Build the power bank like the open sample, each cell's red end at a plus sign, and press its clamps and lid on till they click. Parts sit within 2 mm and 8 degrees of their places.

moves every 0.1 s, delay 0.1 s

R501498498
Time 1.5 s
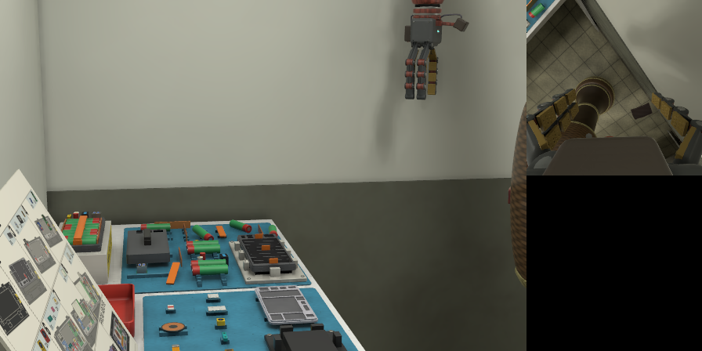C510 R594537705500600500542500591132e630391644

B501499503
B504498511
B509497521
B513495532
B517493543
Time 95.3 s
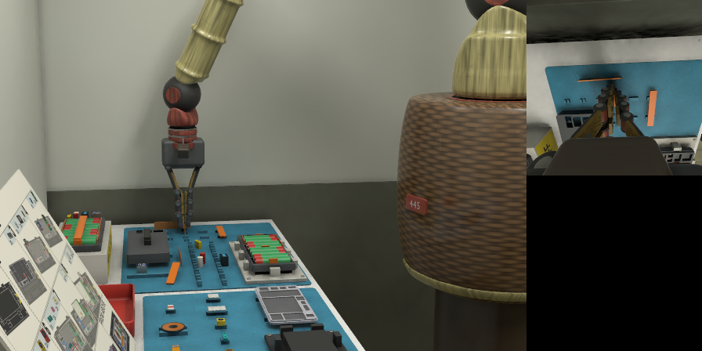C510 R458602674500600500598500518001e513445651

R510488483
R517489469
R523487456
R528487447500500499500
R530488444
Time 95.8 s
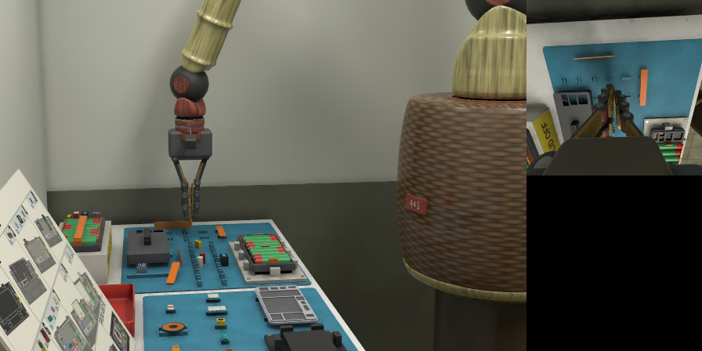C510 R464596662499600501598500518001e515435644

R530489444
R530490444499500499500
R530492444
R530493444
R530495443
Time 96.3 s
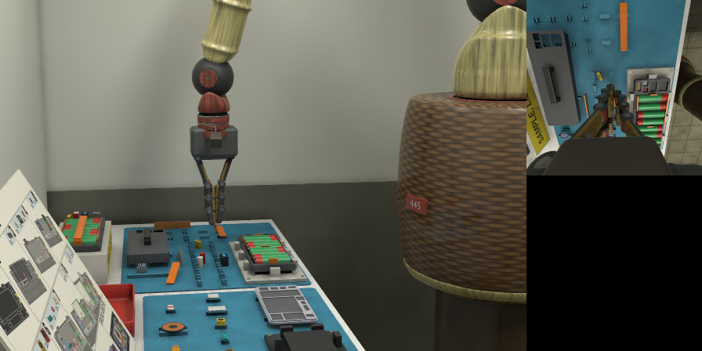C510 R480591633500600501598499518001e517424626

R530496443500500499500
R529497446
R526498451499500499500
R520501463
R513503477
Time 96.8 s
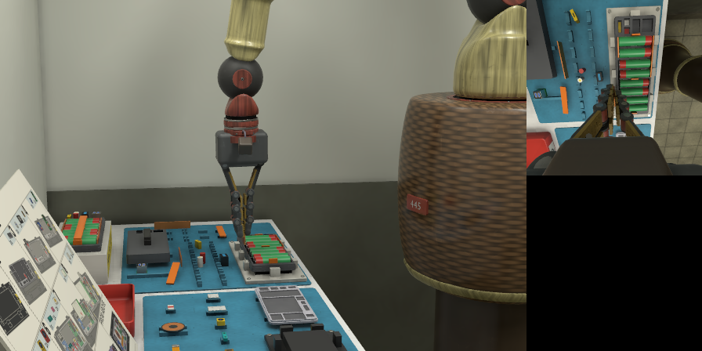C510 R495589605501600502598498518001e520419605

R506505490
R502505497
R501504500
R501502501
hold
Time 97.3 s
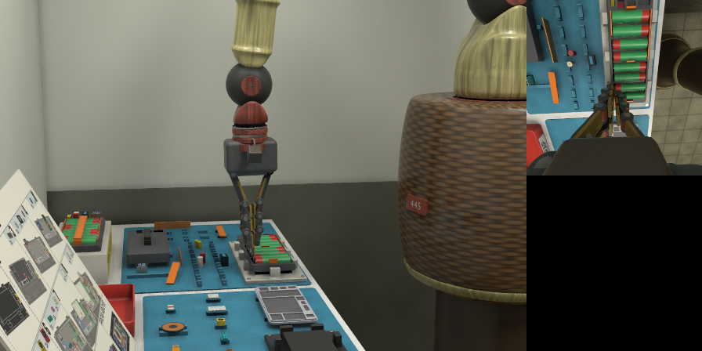C510 R498592599502600501598498518001e519421601

R501499500
hold
hold
R501500500500500501500
R501501500
R501503500500500501500
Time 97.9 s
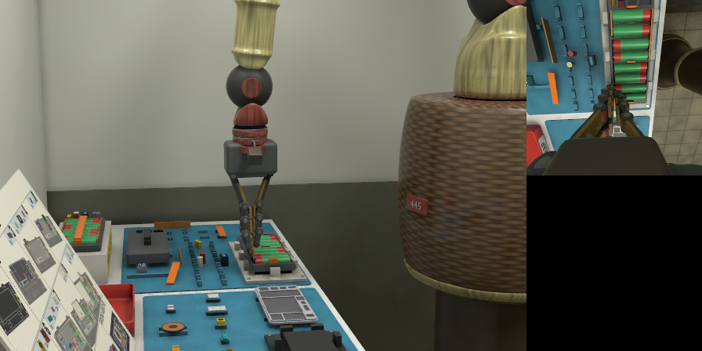C510 R498593599501600501598499518001e519421601

R501505500
R501506500
R501505500
R501503500
R501502500
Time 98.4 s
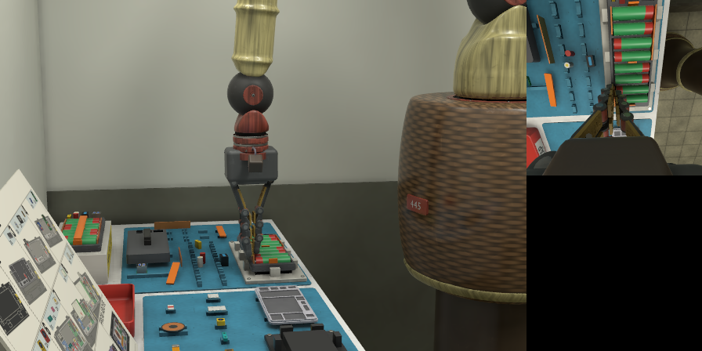C510 R498596599501600501598499518001e517424600

hold
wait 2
R501497500
R501496500500500501510
R501496500500500500506
R501498500500500500500
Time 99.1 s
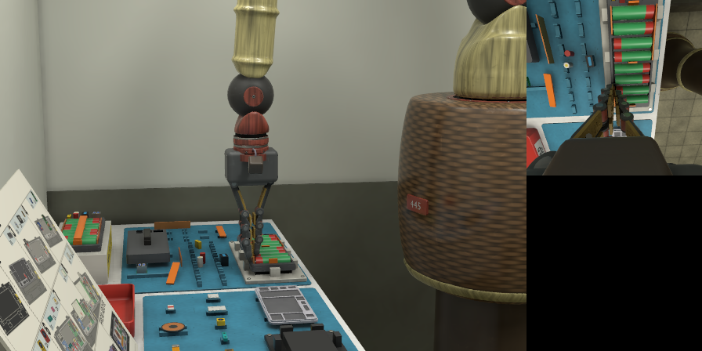C510 R498596599500600501598500518001e517424600

hold
hold
hold
hold
hold
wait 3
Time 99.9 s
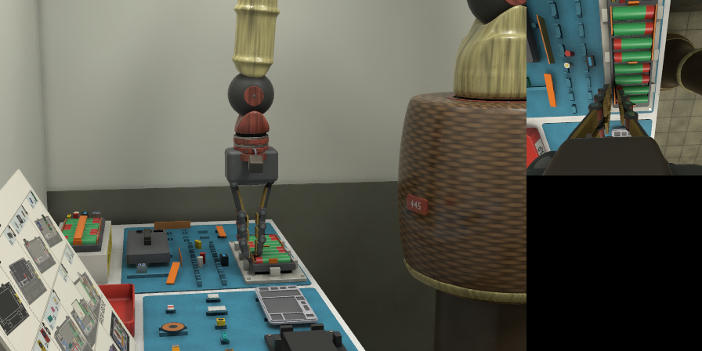C510 R498596599500600501598499518012e517424600

hold
R501494500
R501491501500499500500
R498490507500496500500
R494492516500492500500
R486493530500485500500
R479494541500477500500
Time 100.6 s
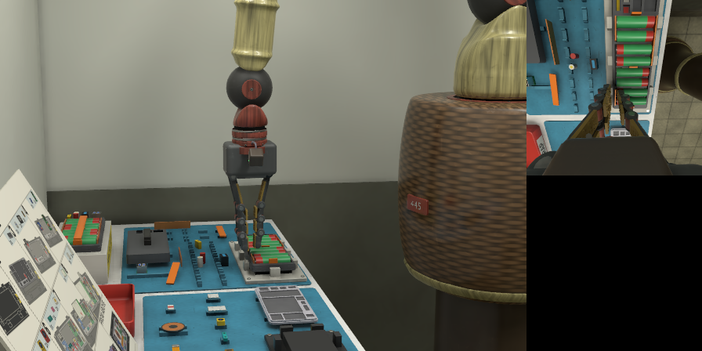C510 R497593602500600501597499524012e518422603

R474494550500473500500
R473495553500471500500
R474497554500470500500
R474498553501470501500
R474498553501470501500
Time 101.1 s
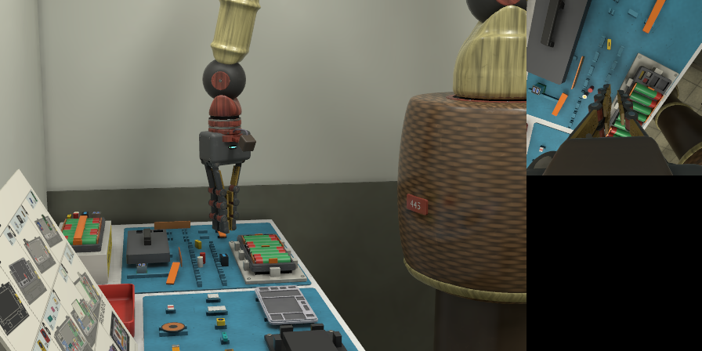C510 R483592627501600500576500565012e517423623

R475499552501470500500
R474500552501470500500
R473502553501470501500
R474503553501471501500
R474504552501471501500
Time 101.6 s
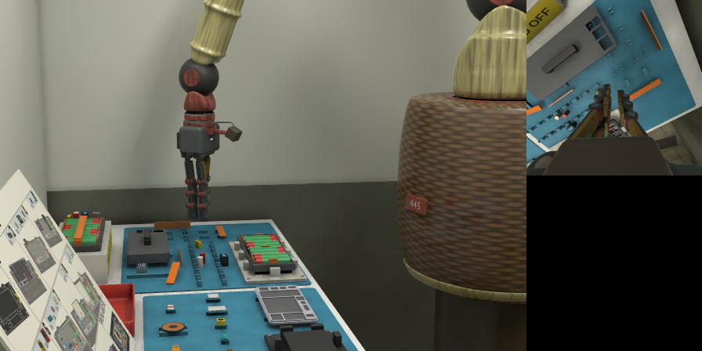C510 R468592655500600500531500595012e516431640

R475504550501472501500
R478505546501474500500
R483504534501480500500
R490504521501487501500
R496505508501494501500
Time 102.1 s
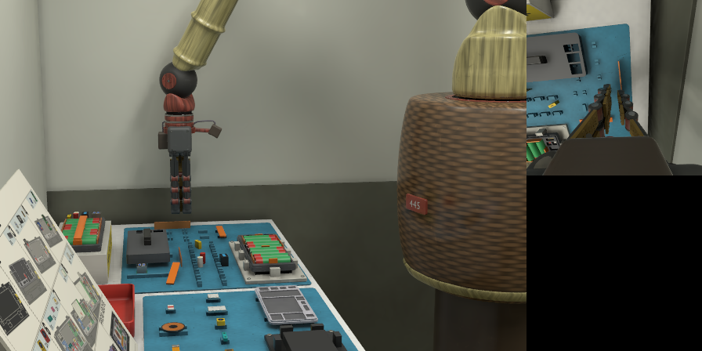C510 R455596679501600500485500599012e515444653

R500504502
R501502499
R501502499
hold
hold
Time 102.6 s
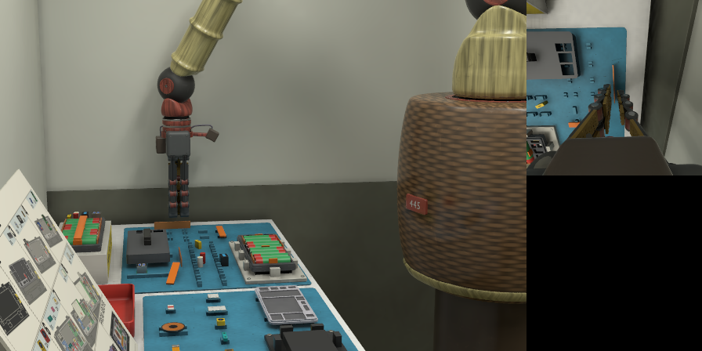C510 R454598682500600500479500598012e514447654

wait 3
R502498499
hold
R502497499
hold
hold
